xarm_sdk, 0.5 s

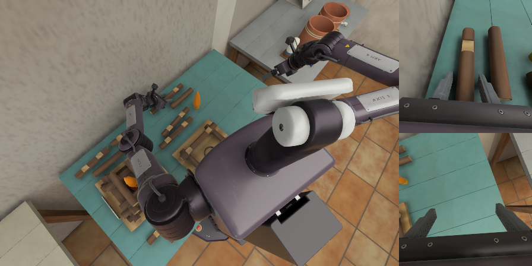R 361 -482 265, 43 5 -90, 3 -100 -4, 110. L 652 -29 19, 23 -73 -64, -95 -30 0, 46. Base. Camera 52 187 964, 30 -25 -92, -54 -84 5
right.set_servo_cartesian([360.8, -482.5, 264.7, -177.2, -25.5, 0.7])
right.set_gripper_position(850)
left.set_servo_cartesian([652.2, -29.0, 19.0, 179.8, -50.1, -72.5])
left.set_gripper_position(355)
base.move(0.0, 0.0, 0.0)

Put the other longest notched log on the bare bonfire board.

right.set_servo_cartesian([360.3, -481.1, 265.7, -177.3, -25.5, 0.7])
left.set_servo_cartesian([652.5, -29.3, 17.9, 179.9, -50.2, -72.5])
left.set_gripper_position(0)
base.move(-0.1, 0.1, 0.0)
